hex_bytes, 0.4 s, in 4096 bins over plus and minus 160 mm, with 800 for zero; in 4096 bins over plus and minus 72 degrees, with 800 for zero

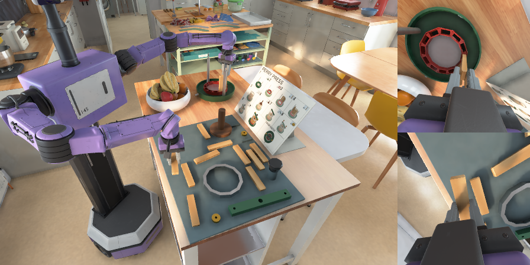R -110 682 646, 2 100 6, 99 -3 15, 26. L 164 611 1325, 0 100 1, 84 0 -54, 20. Base. Camera 1674, -1 64 77, 100 1 0

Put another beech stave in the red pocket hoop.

A267C03F077F939921FFF6FF8523CB7737CB8D2C98800800800
